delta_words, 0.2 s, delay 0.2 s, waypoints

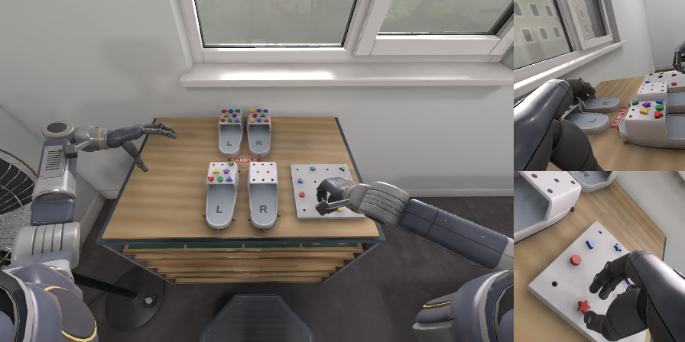R 208 555 305, 0 100 1, -17 -1 99, 22, tips 15 28 124, 24 65 125, 6 65 125, -10 40 66, -21 39 59. L -298 465 434, 65 76 -8, -67 52 -52, 96, tips 15 23 117, 21 -116 118, 4 -117 119, -12 -117 115, -28 -114 95. Base. Head 0 52. Camera 622, 0 79 61, 100 0 0

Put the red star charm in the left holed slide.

R down 20t500500500i500500500m500500500r500500500l500500500 L left 1 tipaway 0 close 1t500500500i500499499m500500500r499500500l500500500 B500500500 E499500
